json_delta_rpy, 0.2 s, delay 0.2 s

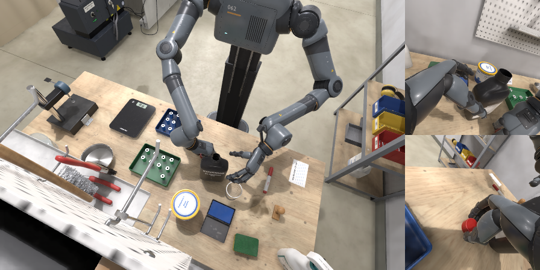R 558 19 22, 0 0 -100, -37 93 0, 35, tips 17 19 124, 26 70 125, 6 70 125, -13 41 67. L 623 162 164, 21 -76 -61, -96 -27 1, 90, tips 17 7 124, 28 -100 125, 6 -100 125, -17 -100 121. Camera 964 148 943, -47 -17 -87, -40 92 4

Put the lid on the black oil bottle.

{"right": {"position": {"x": 0.1, "y": 0.2, "z": 8.0}, "grip": 0.17, "thumb": {"thumb_x": 2.8, "thumb_y": 28.1, "thumb_z": -7.8}, "index": {"index_x": -1.1, "index_y": -12.5, "index_z": -3.8}, "middle": {"middle_x": 0.0, "middle_y": -11.4, "middle_z": -4.7}, "ring": {"ring_x": 0.0, "ring_y": 0.0, "ring_z": -3.1}}}
